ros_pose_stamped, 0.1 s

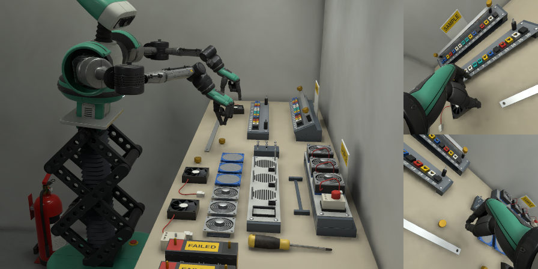R 531 -135 967, 0 1 -100, 100 0 0, 0, tips 15 40 124, 17 51 126, 6 44 68, -10 41 61, -21 40 55. L 537 267 967, 0 0 -100, -100 1 0, 44, tips 14 -7 127, 15 -89 128, 6 -44 72, -10 -40 64, -21 -40 57. Base. Camera 647 -1953 1509, -10 95 -31, 99 11 -1
right_pose: {position: {x: 0.5312, y: -0.1346, z: 0.9666}, orientation: {x: -0.707, y: -0.707, z: -0.004, w: 0.001}}
right_gripper: {position: 0.0000}
right_thumb: {thumb_x: 0.0147, thumb_y: 0.0398, thumb_z: 0.1244}
right_index: {index_x: 0.0172, index_y: 0.0510, index_z: 0.1255}
right_middle: {middle_x: 0.0061, middle_y: 0.0436, middle_z: 0.0679}
right_ring: {ring_x: -0.0096, ring_y: 0.0410, ring_z: 0.0607}
right_little: {little_x: -0.0215, little_y: 0.0403, little_z: 0.0546}
left_pose: {position: {x: 0.5373, y: 0.2666, z: 0.9671}, orientation: {x: -0.703, y: 0.711, z: -0.001, w: 0.003}}
left_gripper: {position: 0.0441}
left_thumb: {thumb_x: 0.0135, thumb_y: -0.0071, thumb_z: 0.1270}
left_index: {index_x: 0.0147, index_y: -0.0889, index_z: 0.1277}
left_middle: {middle_x: 0.0065, middle_y: -0.0437, middle_z: 0.0722}
left_ring: {ring_x: -0.0098, ring_y: -0.0402, ring_z: 0.0636}
left_little: {little_x: -0.0206, little_y: -0.0400, little_z: 0.0569}
base: {forward: 0.0000, left: 0.0000, turn_left: 0.000}

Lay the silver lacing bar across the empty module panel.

right_pose: {position: {x: 0.5311, y: -0.1347, z: 0.9665}, orientation: {x: -0.707, y: -0.707, z: -0.004, w: 0.001}}
right_thumb: {thumb_x: 0.0149, thumb_y: 0.0444, thumb_z: 0.1231}
right_index: {index_x: 0.0177, index_y: 0.0470, index_z: 0.1244}
right_middle: {middle_x: 0.0061, middle_y: 0.0436, middle_z: 0.0677}
right_ring: {ring_x: -0.0097, ring_y: 0.0411, ring_z: 0.0607}
right_little: {little_x: -0.0213, little_y: 0.0404, little_z: 0.0545}
left_pose: {position: {x: 0.5372, y: 0.2664, z: 0.9671}, orientation: {x: -0.703, y: 0.711, z: -0.001, w: 0.003}}
left_gripper: {position: 0.0704}
left_thumb: {thumb_x: 0.0145, thumb_y: 0.0129, thumb_z: 0.1230}
left_index: {index_x: 0.0147, index_y: -0.1059, index_z: 0.1237}
left_middle: {middle_x: 0.0065, middle_y: -0.0437, middle_z: 0.0742}
left_ring: {ring_x: -0.0098, ring_y: -0.0402, ring_z: 0.0655}
left_little: {little_x: -0.0207, little_y: -0.0391, little_z: 0.0591}
base: {forward: 0.0000, left: -0.0001, turn_left: 0.000}
